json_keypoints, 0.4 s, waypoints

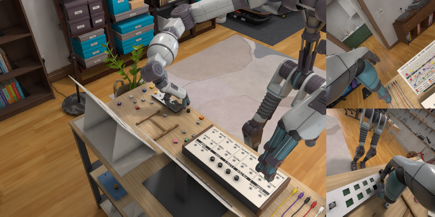R 597 -194 22, 1 1 -100, -75 66 0, 5, tips 24 40 133, 26 77 136, 9 54 93. L 771 487 482, 0 0 -100, -100 0 0, 119, tips 22 14 152, 30 -130 154, 6 -130 154. Base. Camera 1186 668 936, -38 -65 -66, -86 52 -1
{"right": {"points": [595.7, -194.8, 142.1, 606.2, -202.0, 22.1, 587.1, -185.3, 22.1], "thumb": [23.9, 39.7, 133.3], "index": [26.3, 76.9, 135.6], "middle": [8.7, 54.1, 92.7]}, "left": {"points": [771.6, 487.3, 602.1, 701.9, 487.4, 482.2, 840.9, 487.3, 482.0], "thumb": [21.5, 13.5, 151.9], "index": [29.9, -129.7, 153.6], "middle": [5.8, -130.2, 154.5]}, "base": [0.0, 0.0, 0.000]}

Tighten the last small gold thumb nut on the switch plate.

{"right": {"points": [594.9, -191.5, 143.5, 607.0, -193.8, 23.5, 581.8, -190.4, 23.5], "thumb": [23.8, 39.8, 133.3], "index": [25.9, 76.9, 135.6], "middle": [8.7, 54.2, 93.1]}, "left": {"points": [770.8, 487.4, 602.9, 701.2, 487.4, 482.9, 840.2, 487.3, 482.8]}, "base": [0.4, 0.7, 0.001]}
